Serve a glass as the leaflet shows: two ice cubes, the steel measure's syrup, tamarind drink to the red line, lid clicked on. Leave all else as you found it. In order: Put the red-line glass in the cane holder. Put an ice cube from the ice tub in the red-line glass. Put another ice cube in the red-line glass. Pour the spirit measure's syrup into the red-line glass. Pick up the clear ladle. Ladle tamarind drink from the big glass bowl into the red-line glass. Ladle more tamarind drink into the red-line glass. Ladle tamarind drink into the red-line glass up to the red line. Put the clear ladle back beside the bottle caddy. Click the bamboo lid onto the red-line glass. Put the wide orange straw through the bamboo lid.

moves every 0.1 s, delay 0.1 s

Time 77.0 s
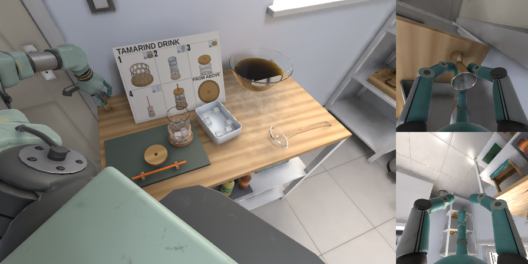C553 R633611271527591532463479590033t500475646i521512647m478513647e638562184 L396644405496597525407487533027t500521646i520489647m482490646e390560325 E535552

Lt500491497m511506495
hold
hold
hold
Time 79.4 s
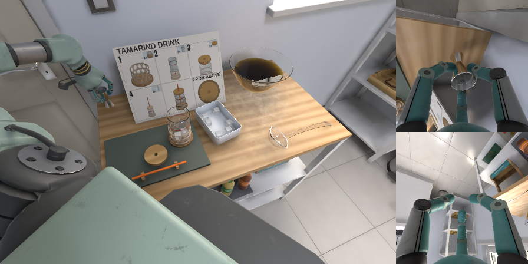C553 R633611271527591532463479590033t500475646i521512647m478513647e638562184 L404633399501596528415486551025t500520647i519489646m483490646e385551319 E535552

L536473474502526500500
L538475475502526500500
L539475477502526500500
L540476479502525500500
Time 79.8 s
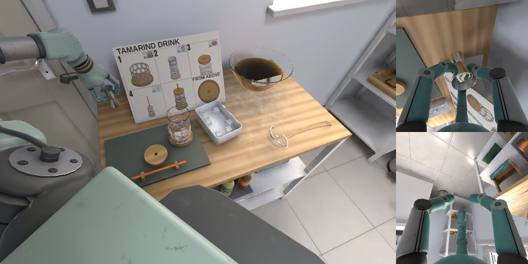C553 R633611271527591532463479590033t500475646i521512647m478513647e638562185 L416624391508595529432484572025t500520647i519489646m483490646e382546314 E535552

L541476480502525500500
L542476482502525500500
L543475483502526500500
L544474484502526500500
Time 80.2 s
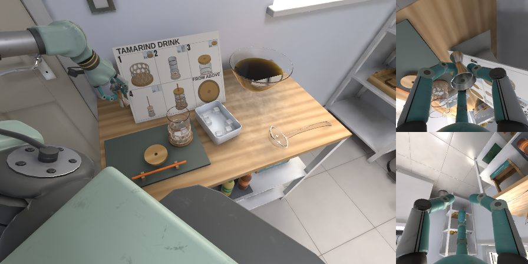C553 R633611271527591532463479590033t500475646i521512647m478513647e638562185 L429617385515595528454482587025t500520647i519489646m483490646e381544313 E535552

L544473485502526500500
L544473486502525500500
L544473487502525500500
L545474488502525500500
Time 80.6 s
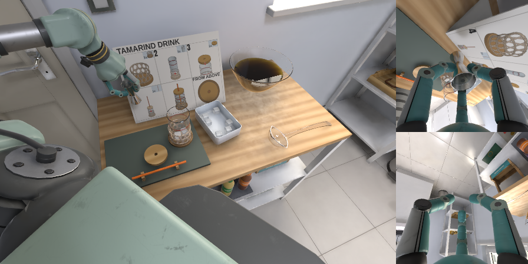C553 R633611271527591532463479590033t500475646i521512647m478513647e638562185 L443610381522594525480480596025t500520647i519489646m483490646e382546315 E535552

L545476488503525500500
L545479488503526501500
L545482488503526501500
L545485488502526500500
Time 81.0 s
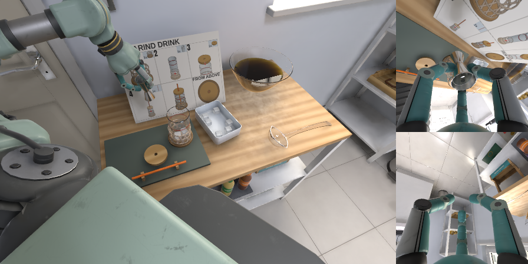C553 R633611271527591532463479590033t500475646i521512647m478513647e637562185 L457602377528594520507477597025t500520647i519489646m483490646e386551321 E535552

L545490488502525500500
L545495488502525500500
L544500487502525500500e529519527
L543503487502524500500e531518526
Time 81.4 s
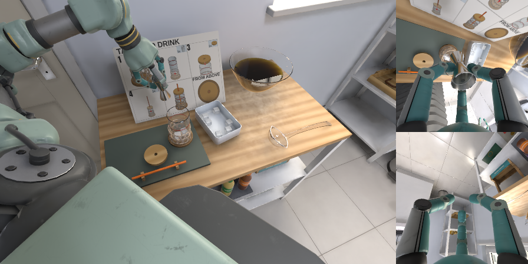C553 R633611271527591532463479590033t500475646i521512647m478513647e637562185 L472599374532594514533475591025t500520647i519489646m483490646e394558330 E535552

L538505488502522500500e529514523
L533505490502519500500
L524504493501514500500
L515502495501509500500
